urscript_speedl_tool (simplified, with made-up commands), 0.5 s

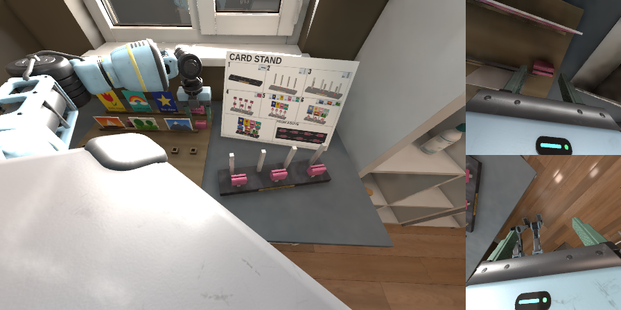R 362 195 -49, 0 100 1, 78 1 -62, 110. L -134 419 493, 0 100 0, 100 0 2, 64. Base. Head 38 54. Camera 481, 0 81 59, 100 0 0

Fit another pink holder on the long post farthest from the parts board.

right: speedl(in_tool([0.000, 0.000, 0.000, 0.00, 0.00, 0.00]), a=5)
right: rq_move(0)
left: speedl(in_tool([-0.002, 0.001, 0.049, 0.00, 0.02, 0.00]), a=5)
left: rq_move(107)
set_base([0.000, 0.000, 0.000])
set_head([0.00, 0.00])
